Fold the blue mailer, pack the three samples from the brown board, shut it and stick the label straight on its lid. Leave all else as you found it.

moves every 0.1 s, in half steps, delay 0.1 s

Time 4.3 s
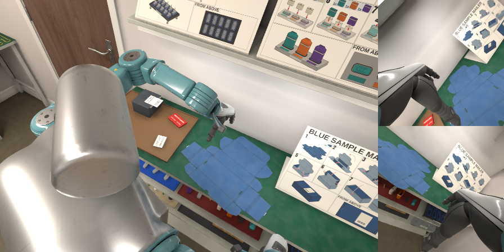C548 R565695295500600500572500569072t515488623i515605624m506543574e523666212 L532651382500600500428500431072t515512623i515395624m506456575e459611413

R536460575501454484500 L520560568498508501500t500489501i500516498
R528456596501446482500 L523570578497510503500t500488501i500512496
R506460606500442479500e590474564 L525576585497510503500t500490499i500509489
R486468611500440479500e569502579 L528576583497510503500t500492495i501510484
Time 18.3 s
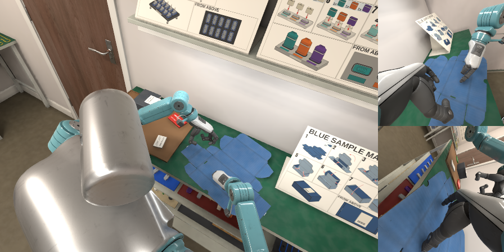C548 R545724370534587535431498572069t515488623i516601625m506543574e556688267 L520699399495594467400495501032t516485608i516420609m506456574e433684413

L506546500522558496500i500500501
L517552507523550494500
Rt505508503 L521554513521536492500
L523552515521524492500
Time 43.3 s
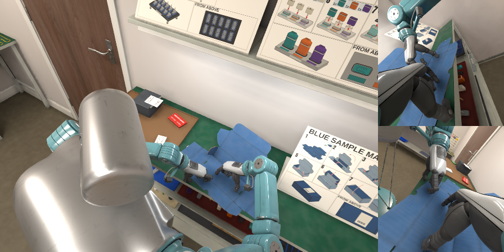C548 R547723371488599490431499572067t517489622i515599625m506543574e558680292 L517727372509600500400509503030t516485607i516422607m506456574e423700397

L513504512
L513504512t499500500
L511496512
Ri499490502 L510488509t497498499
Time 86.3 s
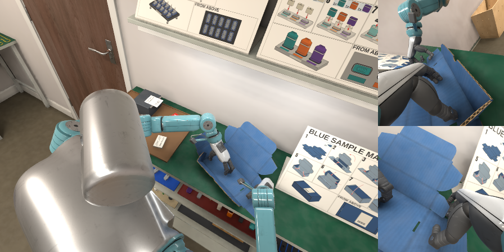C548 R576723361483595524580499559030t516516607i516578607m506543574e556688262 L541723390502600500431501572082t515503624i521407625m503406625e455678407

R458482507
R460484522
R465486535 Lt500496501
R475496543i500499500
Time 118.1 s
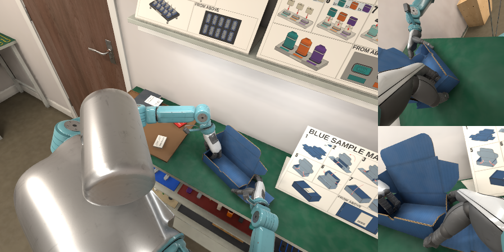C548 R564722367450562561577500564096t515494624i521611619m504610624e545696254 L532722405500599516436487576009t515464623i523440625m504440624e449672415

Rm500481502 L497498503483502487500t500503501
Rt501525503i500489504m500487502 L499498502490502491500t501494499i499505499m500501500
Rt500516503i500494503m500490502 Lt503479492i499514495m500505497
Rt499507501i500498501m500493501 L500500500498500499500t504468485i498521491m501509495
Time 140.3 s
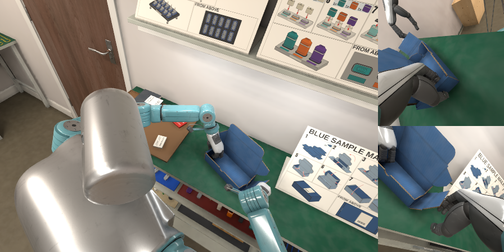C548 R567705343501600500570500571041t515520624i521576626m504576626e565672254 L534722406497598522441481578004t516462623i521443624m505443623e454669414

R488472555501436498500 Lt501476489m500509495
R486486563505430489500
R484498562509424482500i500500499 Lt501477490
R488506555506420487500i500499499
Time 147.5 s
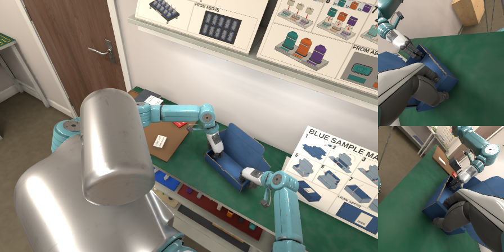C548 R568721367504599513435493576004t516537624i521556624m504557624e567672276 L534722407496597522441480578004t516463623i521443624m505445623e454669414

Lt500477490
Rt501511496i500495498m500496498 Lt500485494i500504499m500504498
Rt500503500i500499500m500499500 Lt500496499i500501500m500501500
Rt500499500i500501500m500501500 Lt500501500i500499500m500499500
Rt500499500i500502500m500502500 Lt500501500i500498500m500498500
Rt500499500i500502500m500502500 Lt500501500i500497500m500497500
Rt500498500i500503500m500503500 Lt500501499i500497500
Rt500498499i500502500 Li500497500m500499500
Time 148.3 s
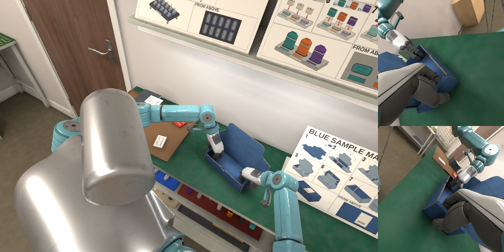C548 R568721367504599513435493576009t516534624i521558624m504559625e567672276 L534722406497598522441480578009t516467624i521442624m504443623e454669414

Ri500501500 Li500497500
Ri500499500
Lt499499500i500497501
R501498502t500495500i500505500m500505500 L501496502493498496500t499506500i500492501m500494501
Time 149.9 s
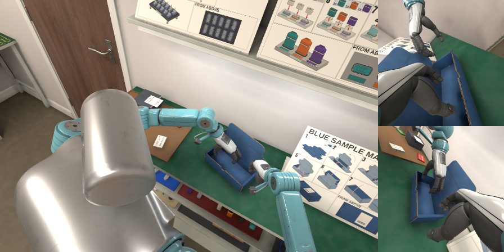C548 R571701361498600506503494600062t515508624i521585625m504585625e571663263 L547713393505600504410503543068t515495624i521412626m504412625e453673412

R532502476494580515500 L500546500
R534506485494576515500 L499532502
R529506494495566511500 L500526500
R523506499496550507500 L498530501
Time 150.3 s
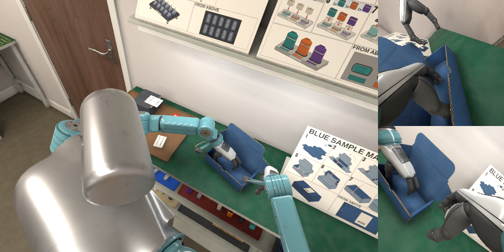C548 R576701356490599506558501581062t515508624i521585625m504585625e570664260 L548723392506600504409504542070t515496624i521411626m504412625e453676410

R514504502499526504500 L495530503
R506502502 Lt501496501
Lt502496501
Lt502495501
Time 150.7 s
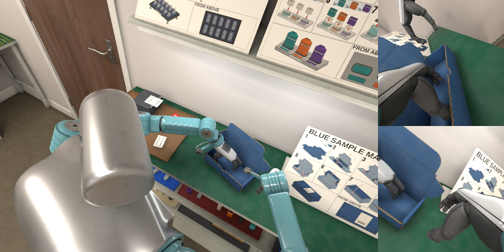C548 R579702355488599507575504566062t515508624i521585625m504585625e570665263 L548723391505600505409502542071t514498624i521411626m504412625e454676409

R503502503
R520508518 Lt503494501
R542516542
R533514549 Lt503494501
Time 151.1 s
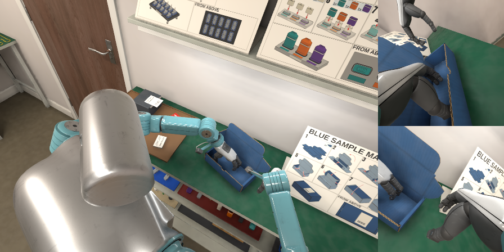C548 R582703357488599507575504566062t515508624i521585625m504585625e570666264 L548723391504600506409502542071t514497624i521411625m504412625e454676409

R502506542 Lt503493501i500501500
R480502534500500500500
R477500529
R481500515502500501500 L495530503t503493501
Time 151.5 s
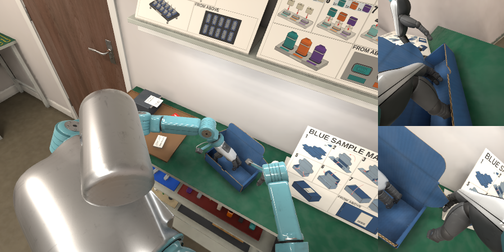C548 R582704365487599507575505566062t515508624i521585625m504585625e569667273 L548723392504600506409501542070t514497624i521411625m504412625e454676409

R484500497506500502500 Lt503492501
R484502485506500502500
R483504480504500501500e502498471
R477504481 Lt503491501
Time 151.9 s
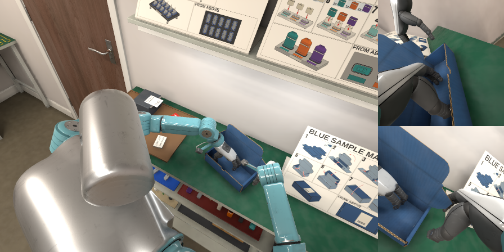C548 R578704365487599510575503566063t515508624i521587625m504585625e569668272 L548723392504600506409501542070t515497624i521412625m504412625e455676409

R470502483t500502500i500499500m500499500 Lt504491501
R463502491507502498500t500505500i500496500
R462504503519504493500t501515499i500490500m500495499 Lt502490501
R464500516524504488500t501523497i500483500m500492499
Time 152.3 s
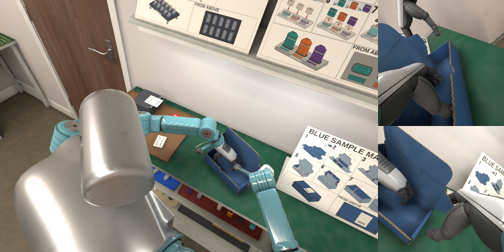C548 R571704362489598515576499565060t515511624i521588625m504585625e568669267 L548723391504600506409501542070t517497625i521412625m504412625e455676409

R469496526525504486500t502530494i500478498m501489498
R472496540520510481500t501520495i500482498m501493499 Lt499489500
R473500548516518475500t501514496i500480496m501488498 Lt498494500i500501500m499500500
R480502553512524472500t498481504i501497500m500497501 Lt498492500i500504500m499502500
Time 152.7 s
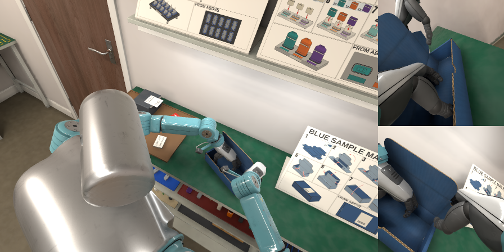C548 R567703368504595531579478557021t517540619i520575625m504576624e565675268 L548723391504600506409501542070t517497625i521412625m505412625e454676409

R488504555508524471500t498481505i501503501m499501501 Lt498488500i500507500m499503500
R490512562502524473500i501503502m499500502 Lt498489501i500504501
R496516563495524476500t500495502i500501501m500500501e470514593 Lt500492500i501500501m499500500
R499516554491518483500t500501500i500499500m501500500 L494536500499502504500t502495500m500499500
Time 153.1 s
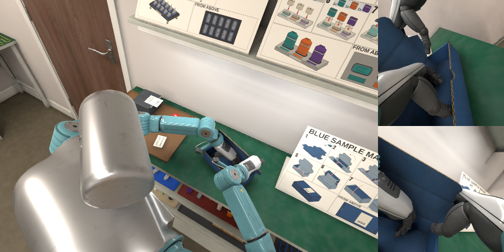C548 R568701376525589537583460539035t515523624i521573626m504573625e560682280 L548722392507600505409504541064t512495624i520418625m504414625e453676409

R503510538t500500501i500498500m500498500 Lt505500500i501494500m500497500
R489510503489488503500i500498500 Lt506500501i502493500
R481494457489470517500i500498500 Lt508497501
R497490432487462530500m500499500 L494524500t509500501i502491499m500496500
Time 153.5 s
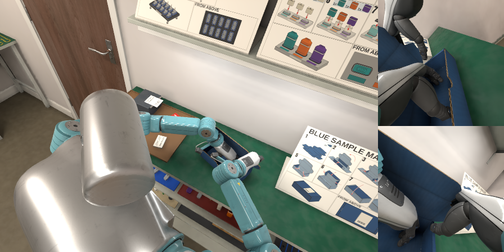C548 R568702379524590536583462540034t515523625i521571626m504572626e559682285 L548723392505600505409503542071t509498623i521412626m504412625e454676409

R525492430485460535500 L493514502t510500501i501493499
R518494430481462528500t500501499i499495499m500496498e537438411 L492488500496492499500t510501501
R490490428477466514500t500500499e527440431 L490452497494482498500t509501501i499500500
R454496451480470503500t500494500i500503500m500505500e510470467 L486422498490462497500t502500500i499503500
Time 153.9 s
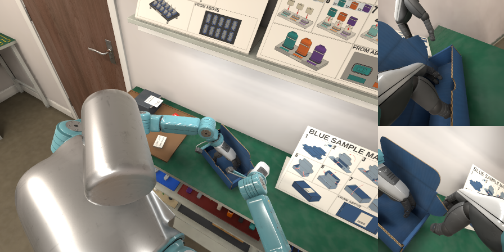C548 R569701364495596528574485565033t515523625i521572626m504571625e567673265 L547721392503600505408501539076t519498625i522405625m504409625e454676410

R426508489488474497500t500488500i500510499m500512500e498502508 L475418501485436500500t498499500i499504501m499501500
R424516532490458491500t500483500i500515499m500517501 L458438502482420503500t498497500i500507501m499504500
R440516562490434485500i500515499m500513500 L437456500482416503500t498496500i500507501m499504500
R471516579489420480500i500508500m500508500 L425474501484416504500i500505500
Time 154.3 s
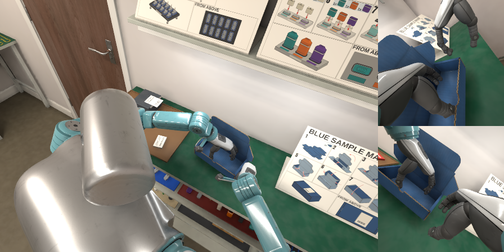C548 R555702364494598517552489585060t515510624i521586625m504584625e568670264 L540706391503600497400503494069t517495625i521410626m504412625e448675413

R500520585490416478500i500501500 L418488503484416504500t499499500i500500499m500501500
R514538579490416478500i500498500 L422494523486428504500t500484499i500509500m500506499
R515560563489416480500 L430496552488444505500t500499500i500501500m500501500
R512572539494438486500 L459496584493466504500m500499500
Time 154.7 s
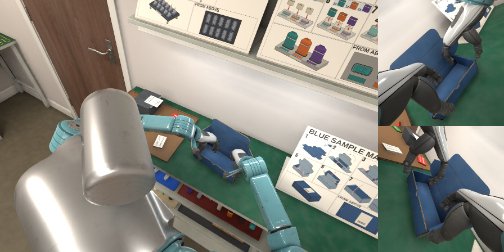C548 R554709380502600506492494599069t515505624i521590625m504589625e569667280 L524703394506599488418498443055t515487625i521417625m504417625e440681414

R506574516498470493500 L492496606
R503562503 L511496603
R502542501501498498500 L514496586
R502528501 L509496555e496482513
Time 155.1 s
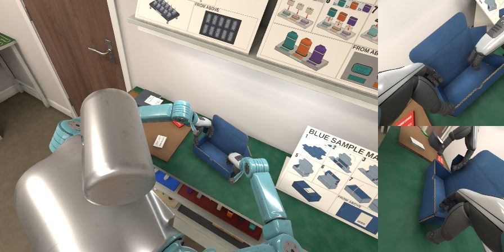C548 R555722383505600504471497596069t515505624i521589625m504589625e566669287 L522702414505599486424495435062t515491625i521415625m504414625e433678418

R501524498 L503500524
R501524496i500498501
Ri501497501
hold
Rt500502501i501497501
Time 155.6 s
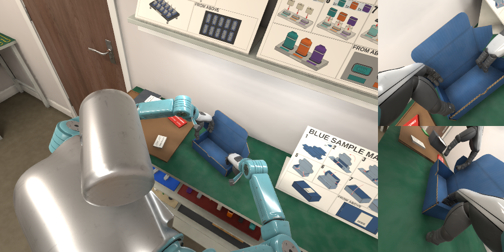C548 R555723384506600506470496595071t515503624i521590625m504589625e565670287 L523702419505599486424495435062t515492625i521415625m505415625e433676419

Rt500503501
R500522494t500502501m500501501 L501500498m499500500
R498510493m500501500 L498498485
R495488490 L500496471500508500500t500503500i500497500m499496500
R491454487t501501500e514474487 L505498462507532498500
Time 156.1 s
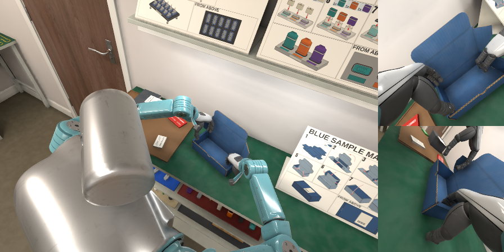C548 R555723383506600506471496596071t515504625i521590626m504590626e566670287 L523702418505599486424495435062t515492625i521415625m504415625e433676419

R492420483499506502500t501501500i500498500m500498500 L513502462511558497500t500503500i500497500m500497500
R489412472494526513500t500503500 L526508470516576496500
R493424458490546520500t500498499i499503499m500499500 L535514479516582496500
R508450444490566520500t500502499i500498499m500497500 L539522487516584496500
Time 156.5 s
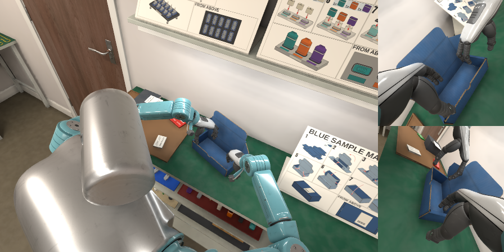C548 R553708378501600502483498599066t515506625i521587626m504588625e570663281 L526703410503600494403501475068t515495625i521412625m504411625e433674420

R528472441495580517500t500509500i500494500m500496500 L535532496516582496500
R550488456498590514500t500501500i500499500m500499500 L523548500516576496500
R560496480499590512500t499500500i499500500m500499500 L514562502512562495500
R554498516499584510500t500497500i500502500e496504534 L506572502507534498500
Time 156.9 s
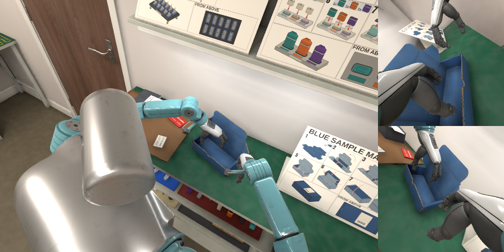C548 R560702367490599502541502591060t515510625i521585626m504586625e571664273 L533711409504600503405503531068t515495625i521412625m504411625e438673419

R537500538498570506500 L501570502502510499500
R518500530499540502500 L499552502
R505500512 L500534500
L499524498
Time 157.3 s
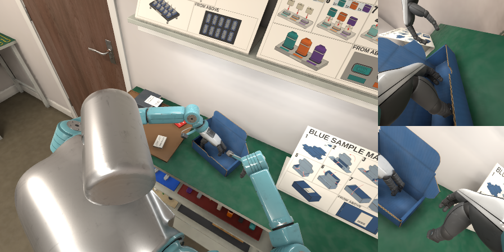C548 R566702373487599507573505568063t515508625i521586626m504586625e570664281 L533722410506600504408503540069t515495625i521412625m504411625e438677417

L498530499
L495532503t501497500
hold
Lt501495500
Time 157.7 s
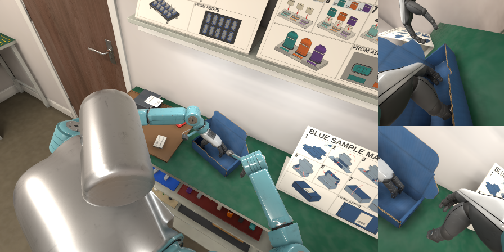C548 R566701372488599507574504567063t515508625i521586626m504586625e570664281 L534723409505600505408502540072t514498624i521412625m504411625e440677416

Lt502494501
hold
Lt502494501
Lt502493501
R503502505 Li500501500
Lt502492501
hold
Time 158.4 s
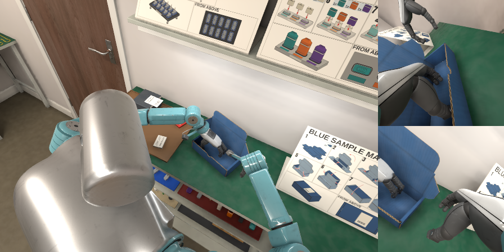C548 R566702373488599507574505568063t515508625i521586626m504586625e570664281 L534723409504600506408501540071t514497624i521411625m504411625e440677416

Lt503492501
Lt503491501
Li500502500
R507506512
R512514529 Lt503490501
R506514537
R496508536
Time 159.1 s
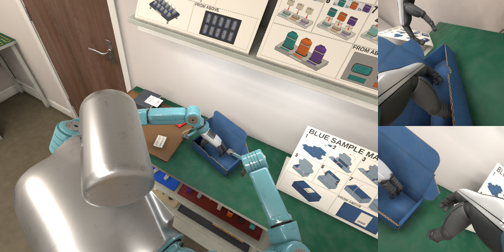C548 R567703375488599507574505568063t515508625i521586626m504586625e569665284 L534723409504600506408501540071t515497624i521411625m504411625e440677416

R485504529502500501500 Lt503490501
R477504522506500502500 Lt503490501i499502500
R469504507506502502500 Lt503489501
R463502491504502501500t500501500m500499500
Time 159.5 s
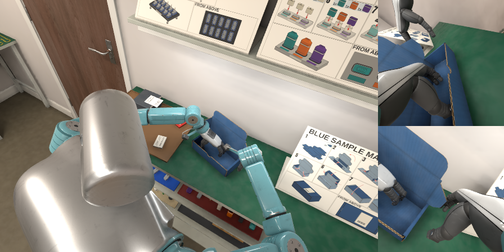C548 R564704381487599508573504568063t515508625i521586626m504586625e567666289 L534723409504600506408501540070t515496624i521411625m504411625e440677416

R461502491509502498500
R462504501521502494500t500511500i500493500m500496500
R464502515524504488500t501521498i500485499m500493499 Lt503489501
R469494526523506484500t502530494i500478497m500490498e487518509 Li501500501
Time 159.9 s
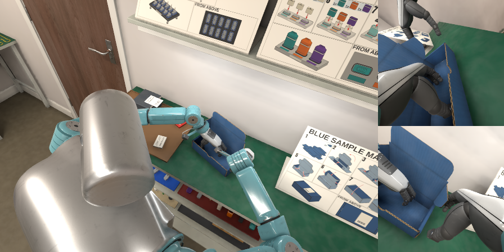C548 R556704380489598517575497566060t515510625i521587626m504584625e566670287 L534723409504600506408501540069t515496624i520412625m504411625e440677416

R474492538521512479500t502527493i500478497m500488498e480516532
R480496548518518474500t499493502i501501501m500501501e470520554 Lt503488500
R489500553512524472500t498483504i501507502m500499502e461520568 L496530499t501494500i500501500m500501500
R497502553510528472500t498484504i501507502m500498501e458514573 Lt500491500i500505500m500503500
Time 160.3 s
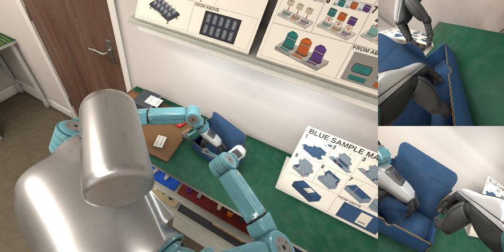C548 R551703387506595532578475557017t517538620i521565624m504573624e562674292 L534723410504600506408501540069t515496625i521412626m504411625e440677416

R506504552505528474500i500502501m500495500 Lt500485500i500509500m500505500
R511504549502526478500t500501500m500499500
R514504537500518485500t500502500i500501500m501500500 Lt501488500i500505500m500502500
R515504525t501506499i500497499m500499500 Lt501490500i500502500m500499500
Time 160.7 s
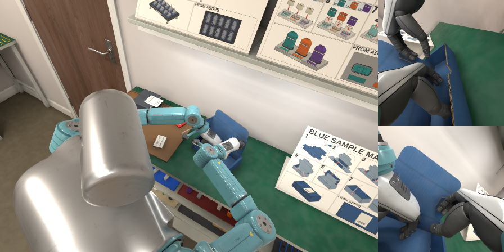C548 R553703399532589532582457539034t515522624i521571626m504572625e551676309 L534723409504600506408502540065t514496624i521416626m504416625e440677416

R507500490499490510500t501510499i500495499m500497500 Lt501493500i500499500m500498500
R495492446498470527500t500499500i501502500m500499500 Lt501495501i500498500m500497500
R507490425495460538500m500499500e572486390 Lt501496501i500497500
R531490430490460543500i501505501e569468387
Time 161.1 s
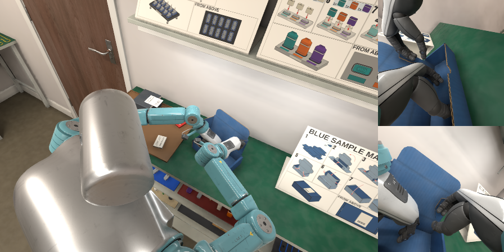C548 R553702395522591534581463545025t516529624i521567625m504570625e556676303 L534723409505600505408502540066t514496624i521416626m504414625e440677416

R521490435482462532500i500502501e552462407 Lt501496500
R491492431478464517500e535466431 Lt501496500i501496500
R482496447482476505500i500499500 Lm500499500
R493500475 Lt501497501
